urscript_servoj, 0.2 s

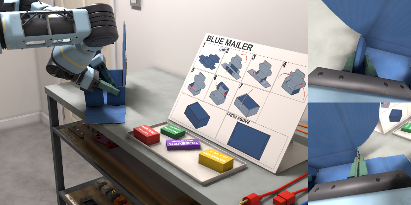R joints 113 11 -122 113 -145 103 -44, 507 -101 57, 80 -35 -49, -40 -91 0, 2. L joints 110 30 -107 98 62 -54 57, 577 88 34, 46 -20 -87, -40 -92 0, 29. Torso joints 458. Base. Camera -30 -1264 486, 48 81 -35, 86 -51 0
servoj([1.9798, 0.1854, -2.1338, 1.9714, -2.5302, 1.7922, -0.7738]) # right
rq_move(250) # right
servoj([1.9208, 0.5191, -1.8705, 1.7111, 1.0745, -0.9408, 0.9969]) # left
rq_move(188) # left
set_torso([0.458])
set_base([0.000, 0.000, 0.0000])

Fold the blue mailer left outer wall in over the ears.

servoj([1.9763, 0.1832, -2.1415, 1.9626, -2.5360, 1.7802, -0.7782]) # right
rq_move(255) # right
servoj([1.9188, 0.5312, -1.8694, 1.6960, 1.0941, -0.9263, 0.9620]) # left
rq_move(211) # left
set_base([0.000, 0.000, 0.0002])
